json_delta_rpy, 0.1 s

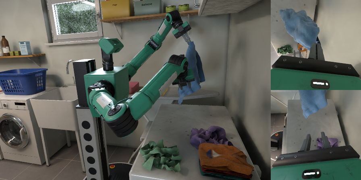R 551 -172 290, 19 69 -70, 98 -6 21, 33. L 585 101 514, 50 -29 -82, 85 -5 53, 2. Base. Camera 508 -1176 551, -22 94 -26, 98 21 -6

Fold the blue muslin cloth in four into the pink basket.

{"right": {"position": {"x": 0.0, "y": 0.4, "z": 0.1}}, "left": {"position": {"x": -0.1, "y": 1.8, "z": -4.0}, "rotation": {"roll": 0.7, "pitch": -0.4, "yaw": -3.5}, "grip": 0.04}}
